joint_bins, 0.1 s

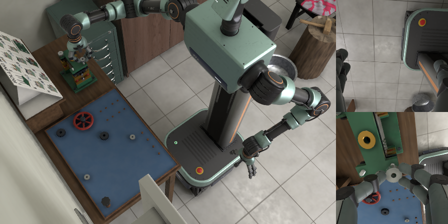R joints 15 55 95 58 -109 -165, 451 -498 1003, 0 2 -100, -98 18 1, 17, tips 0 -17 145, 12 18 147, -12 17 146. L joints -57 21 118 13 -60 101, 91 310 714, 0 0 -100, 0 -100 0, 126, tips 0 75 145, 12 -74 147, -12 -74 147. Torso joints 772. Base. Camera 786 544 2446, -30 -35 -89, -79 62 2

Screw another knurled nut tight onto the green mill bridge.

127 129 129 129 129 129 4 128 128 128 128 128 128 128 129 128 128 128 128 128 129 128 255 128 128 128 128 128 128 128 128 128 128 128 128 128
